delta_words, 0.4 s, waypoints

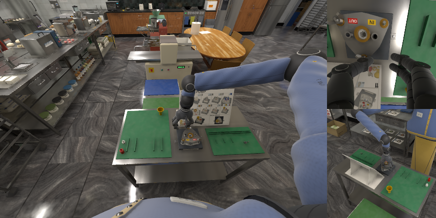R 132 708 490, 0 100 -1, -100 0 -4, 44, tips 0 -33 176, 15 34 178, -15 33 178. Base. Camera 811, 0 73 68, 100 0 0

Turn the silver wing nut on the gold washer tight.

R right 22 down 1 away 20 tipaway 0 close 1t500499501i500500500m500500500 B500501500
